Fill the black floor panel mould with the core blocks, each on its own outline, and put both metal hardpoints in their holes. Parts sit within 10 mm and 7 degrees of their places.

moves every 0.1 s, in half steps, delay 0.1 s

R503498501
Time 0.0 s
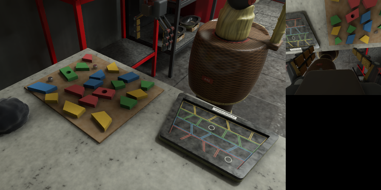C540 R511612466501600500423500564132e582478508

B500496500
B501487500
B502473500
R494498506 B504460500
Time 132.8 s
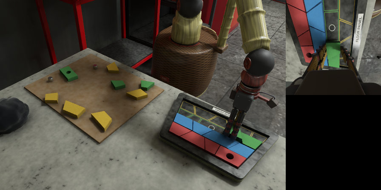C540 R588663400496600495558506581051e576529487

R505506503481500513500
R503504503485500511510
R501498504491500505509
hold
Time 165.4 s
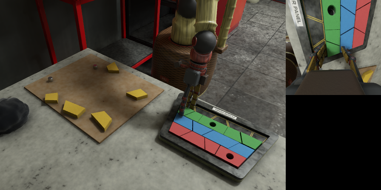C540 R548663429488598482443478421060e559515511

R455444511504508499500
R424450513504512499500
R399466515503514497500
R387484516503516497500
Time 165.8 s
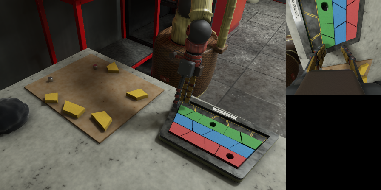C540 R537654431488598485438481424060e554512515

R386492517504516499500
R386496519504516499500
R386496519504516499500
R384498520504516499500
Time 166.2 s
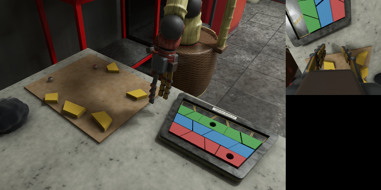C540 R513653434489599489430484431060e544513514

R384498518502516499500
R386498517502516499500
R386496517504516499500
R386496519504516499500
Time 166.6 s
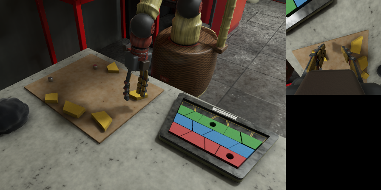C540 R489653437491599492422488439060e533516512

R386498519504516499500
R386498519502516499500
R386498517501516497500
R386498517501516497500
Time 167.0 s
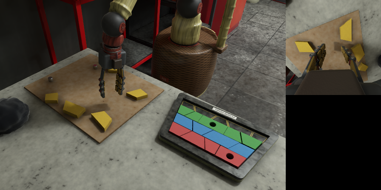C540 R465653440492600495415491448060e521521510

R386498517503514497500
R387496516502516499500
R388498518502516499500
R388500518501516497500
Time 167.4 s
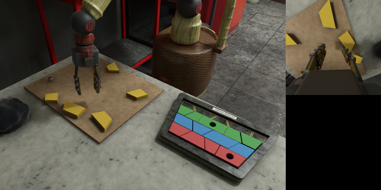C540 R442653443495600497410494458060e507528508

R387504516501514497500
R389510516501516497500
R394516516501516497500
R410522515501516497500
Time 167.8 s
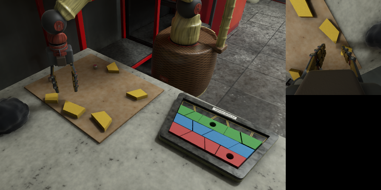C540 R418655446498600499405498468060e492541506

R430524513502514499500
R456520506500510500500
R476514504498506501500
R492506503
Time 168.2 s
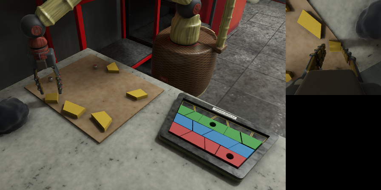C540 R404660448501600500403501476060e484551505

R501500502501502502500
hold
R504496499
hold
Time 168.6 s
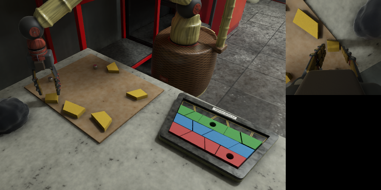C540 R404661449500600500403500478060e484551505

hold
hold
R504494499
hold
hold
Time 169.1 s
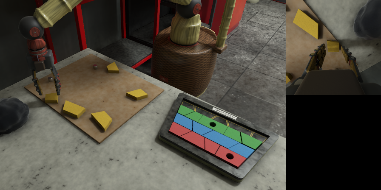C540 R404661448500600500403500478060e484551505

hold
R503506501
R503516501
R503526501
R503528501
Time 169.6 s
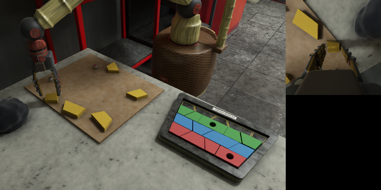C540 R404663448500600500403500478060e483552505

R503524501
R503514501
hold
hold
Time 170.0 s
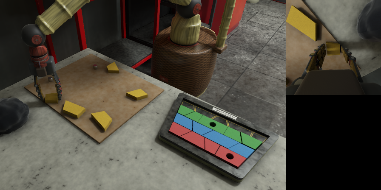C540 R404668448500600500403500478060e483554504

R503496501
R503496501500498500485
hold
hold
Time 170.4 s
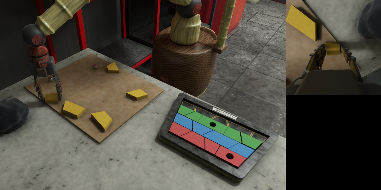C540 R404668448500600500403500477060e483554504

hold
hold
hold
hold
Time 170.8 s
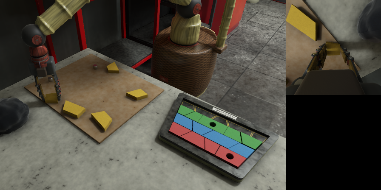C540 R404668448500600500403500477051e483554504

R503496501500500500492
R503490501
R503478501
R508458499
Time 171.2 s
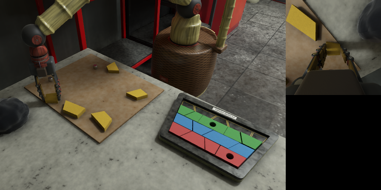C540 R404667448500600500403500477051e483554504

R516434497
R542426492
R575434484500496500500
R600458477500494500500
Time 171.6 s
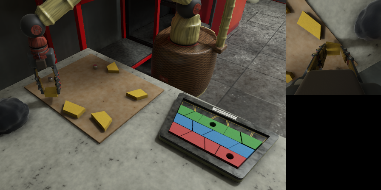C540 R409655447500600500403500476051e490543506

R611476473500490500500
R614490475502490499500
R614496475501488497504
R614496475499488498500
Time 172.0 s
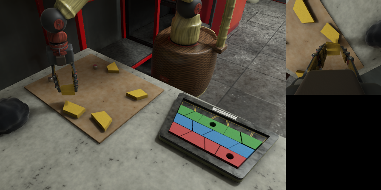C540 R432651442499600500405499470050e504532505

R614496475499488498500
R614496475499490498500
R614498475501490497500
R614498475499488498500
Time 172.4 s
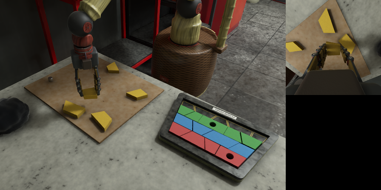C540 R456651436499600500407499462051e516526505

R614496475499488498500
R614496475499488498500
R612496475499490498500
R612498475499490498500
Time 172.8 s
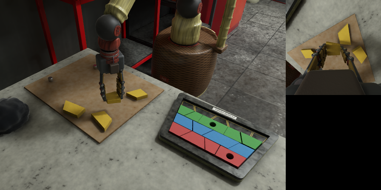C540 R479651430499600500411499455051e528521504

R612498475499488498500
R612496475499488498500
R612496475499490498500
R612496475499490498500
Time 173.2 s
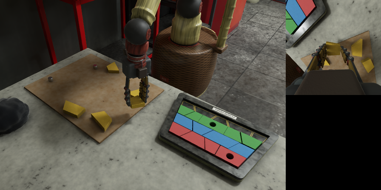C540 R503651425499600500415499448051e538519503

R612496475499488498500
R612496475499488498500
R613496477499488498500
R613498477499488498500
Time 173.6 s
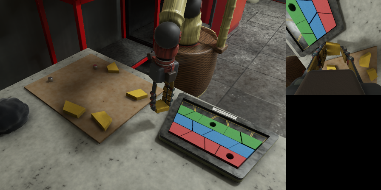C540 R526651419499600500419499441051e548518501

R614498475499490498500
R614498475499490498500
R612496475499488498500
R612496475499488498500
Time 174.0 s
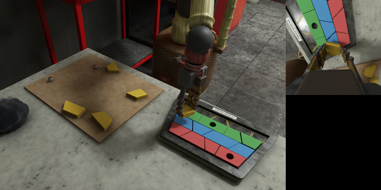C540 R550651414499600500424499435051e558519498

R612494475499490496500
R612496475499490498500
R612496475499488498500
R612498475499488498500
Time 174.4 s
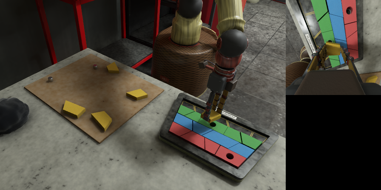C540 R573651408499600500429500429051e568522494

R612500475499488498500
R610504476499488498500
R610508476499490498500
R601514479499490498500
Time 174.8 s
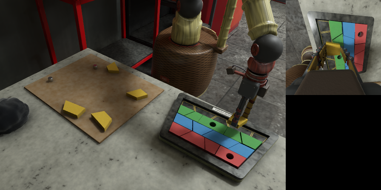C540 R597652403499600501436500423051e579527489

R583520483499490498500
R559520489497490499500
R535516492
R518508496499496498500
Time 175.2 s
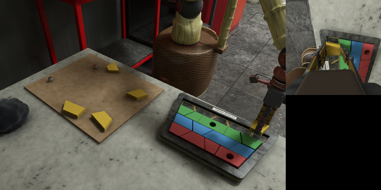C540 R613657399499600500441500419051e586532485

R506502500499498498500
hold
hold
R499496504
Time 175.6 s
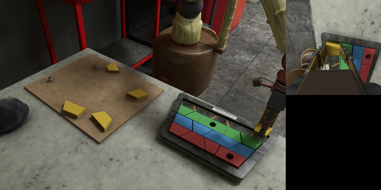C540 R614658398500600500442500419051e586533485

hold
hold
R496496506
hold
hold
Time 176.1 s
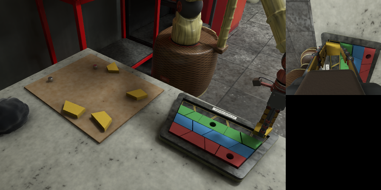C540 R614658399500600500442500419051e586533485

hold
hold
R501502502
R500506500
R501510502
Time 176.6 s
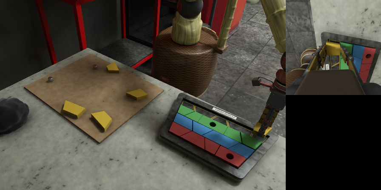C540 R614659399500600500442500419051e586533484

R499510503
R496508499
R492508496
R495508497496500501500
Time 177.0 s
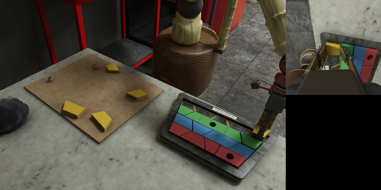C540 R613662398500600500442500419051e586535483

R499508503495500504500
R504504505491500505500
R506502504490500508500
R504500505488500508500
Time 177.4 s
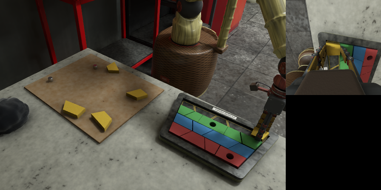C540 R613664398497600495442494419051e588534485

R504500505490500508510
R502500506493500504509
hold
R499498504
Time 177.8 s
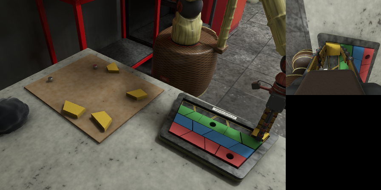C540 R614664398492599489443486419051e589533487

hold
hold
R499496503
R499486503
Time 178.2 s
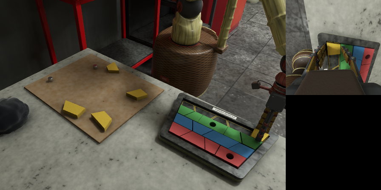C540 R614664399492599489443487419060e589533487

R495472504
R477452506
R451442512500498500500
R419450516502498499500
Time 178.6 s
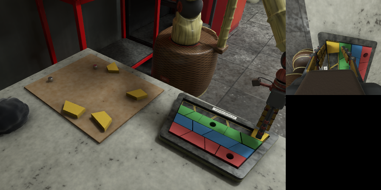C540 R611658399492599489443487419060e586528490

R398468521502498499500
R386486523502498499500
R386494523502498499500
R386496523502498499500
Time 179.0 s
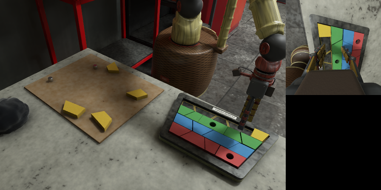C540 R589653403494599490444488418060e574522495

R385496521503498501500
R386496523503496501500
R386496523
R386496523502498499500
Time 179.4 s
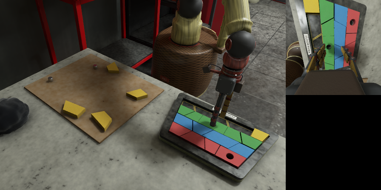C540 R566653407495600491446490417060e564520498

R384496524503498501500
R385496521503498501500
R385496521503498501500
R386496523503498501500
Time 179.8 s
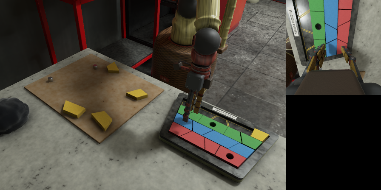C540 R542653411496600493447492416060e553519500

R386498523503498501500
R386496523502498499500
R383496522502498499500
R383496522503498501500
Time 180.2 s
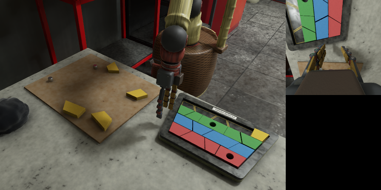C540 R518653416498600494448494415060e542520500

R386496523503498501500
R386496523503498501500
R386496523503498501500
R386498523
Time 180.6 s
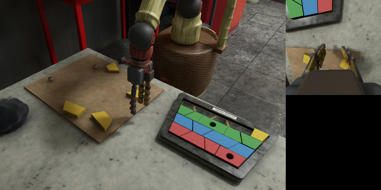C540 R494653420498600496450496414060e531522500

R386496523501498502500
R386496523503498501500
R386496523502496499500
R386500523
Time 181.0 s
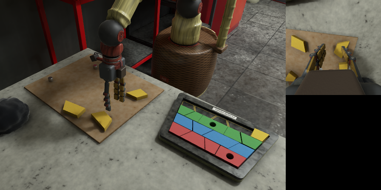C540 R470653425499600498451497413060e519527500

R386504523503498501500
R387508523503498501500
R393516521
R407522518501498502500
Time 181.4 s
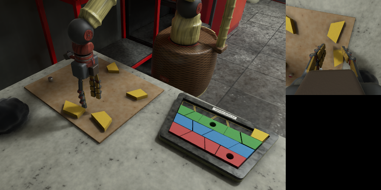C540 R446655429500600499453499412060e506535499

R427526516503498501500
R453522511
R475516506
R491506503
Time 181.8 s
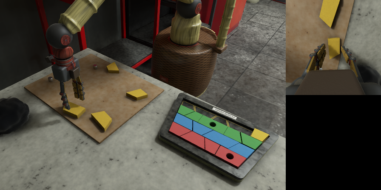C540 R432660431501600500454500411060e499542498

hold
hold
hold
R501496502500498500500
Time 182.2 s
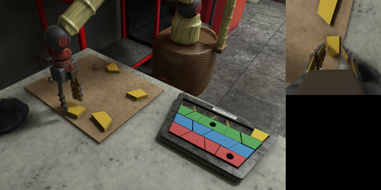C540 R432661431500600500454500411060e499543498

hold
R501502502
R503510501
R503522501
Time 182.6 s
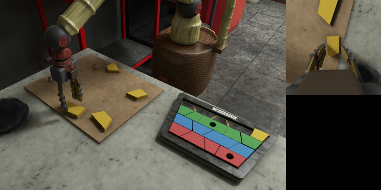C540 R432662432500600500455500411060e498543497

R501528502
R501526502
R501518502
R501508502
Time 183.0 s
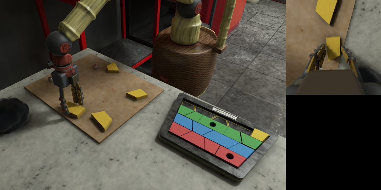C540 R432667431500600500455500411060e497546496

hold
hold
R501496502498500501485
hold
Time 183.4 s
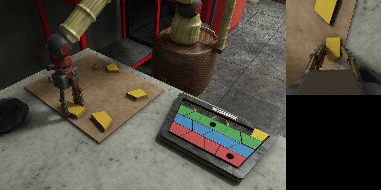C540 R432668431500600500455500411060e497546496

R501496502500500500500
hold
hold
hold
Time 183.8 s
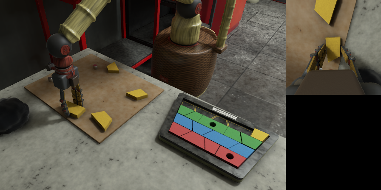C540 R432668431500600500455500411051e497546496

hold
hold
R503496501500500500492
hold
